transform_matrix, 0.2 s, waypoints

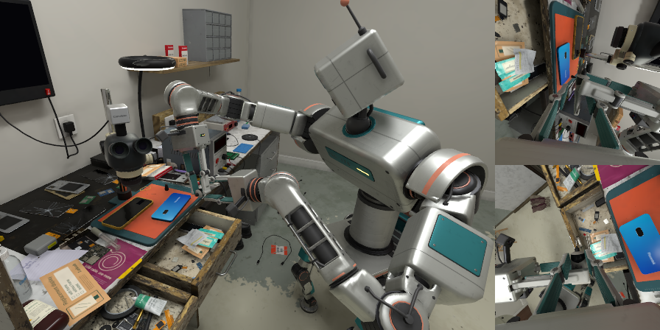R 722 -78 247, -6 36 -93, 54 -77 -34, 33. L 694 -87 231, 46 -82 -34, 17 -30 94, 42. Camera 894 608 654, -39 -82 -43, -91 41 3
right matrix: 0.841 0.538 -0.060 0.722 0.520 -0.773 0.363 -0.078 0.149 -0.336 -0.930 0.247; gripper: 0.033
left matrix: 0.871 0.166 0.463 0.694 0.492 -0.296 -0.819 -0.087 0.001 0.941 -0.340 0.231; gripper: 0.042

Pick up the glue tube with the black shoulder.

right matrix: 0.841 0.538 -0.060 0.722 0.520 -0.773 0.363 -0.078 0.149 -0.337 -0.930 0.247; gripper: 0.032
left matrix: 0.870 0.166 0.464 0.694 0.493 -0.296 -0.818 -0.087 0.001 0.941 -0.339 0.231; gripper: 0.013
